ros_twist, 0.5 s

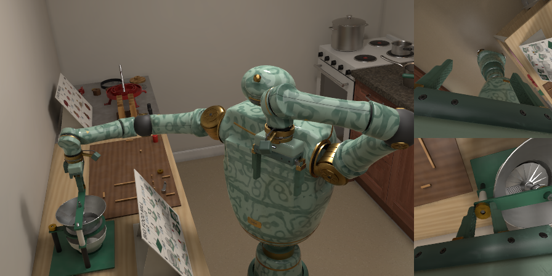R 431 -627 215, 0 0 -100, 60 80 0, 27. L 356 233 545, 7 0 -100, 0 -100 0, 110. Base. Camera 1124 762 1168, -63 -62 -47, -68 73 -6

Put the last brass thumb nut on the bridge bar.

right_twist: {linear: {x: 0.000, y: 0.001, z: 0.007}, angular: {x: 0.00, y: 0.00, z: 0.00}}
right_gripper: {position: 0.044}
left_twist: {linear: {x: 0.000, y: 0.000, z: 0.000}, angular: {x: 0.00, y: 0.00, z: 0.00}}
left_gripper: {position: 0.110}
cmd_vel: {linear: {x: 0.000, y: 0.000}, angular: {z: 0.000}}
